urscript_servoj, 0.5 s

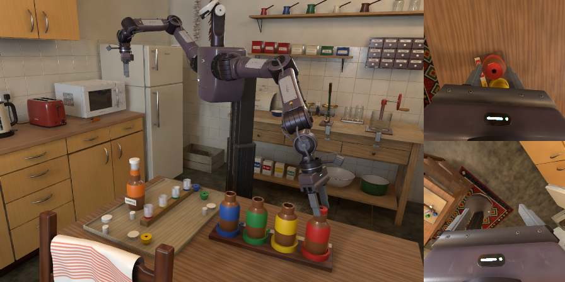R joints -26 143 29 92 -79 45 123, 488 -337 495, 0 0 -100, 0 -100 0, 110. L joints 78 112 -121 56 -48 7 -18, 6 842 181, -18 32 -93, 88 48 0, 54. Torso joints 845. Base. Camera 614 1502 646, -33 -90 -29, -94 33 3
servoj([-0.4507, 2.4883, 0.5129, 1.6083, -1.3729, 0.7905, 2.1419]) # right
rq_move(0) # right
servoj([1.3540, 1.9511, -2.1122, 0.9693, -0.8358, 0.1148, -0.3148]) # left
rq_move(129) # left
set_torso([0.845])
set_base([0.000, 0.000, 0.0000])

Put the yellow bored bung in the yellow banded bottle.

servoj([-0.4517, 2.4864, 0.5117, 1.6085, -1.3714, 0.7889, 2.1409]) # right
servoj([1.2861, 1.9923, -1.9689, 1.0330, -0.9077, 0.0764, -0.3345]) # left
set_base([0.000, 0.000, -0.0001])
